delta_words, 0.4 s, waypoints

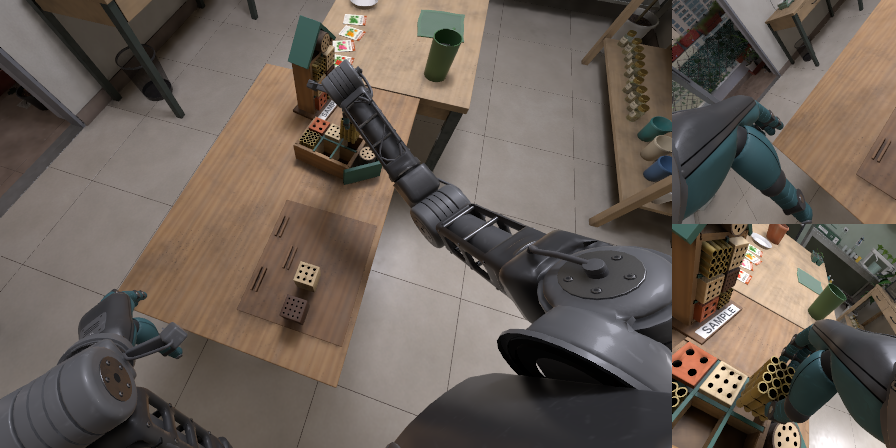R 50 622 632, -1 100 1, 47 0 88, 49, tips 16 14 124, 24 78 125, 6 78 126, -10 43 56. L -290 477 43, 0 100 0, 71 0 -70, 96, tips 15 12 123, 21 -106 124, 4 -106 125, -13 -107 122. Base. Camera 795, 0 91 42, 100 0 0

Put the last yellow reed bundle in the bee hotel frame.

R down 5 away 1 tipaway 0 close 14t500515498i499492499m500493498r500499500 L right 1 near 1 B499500500
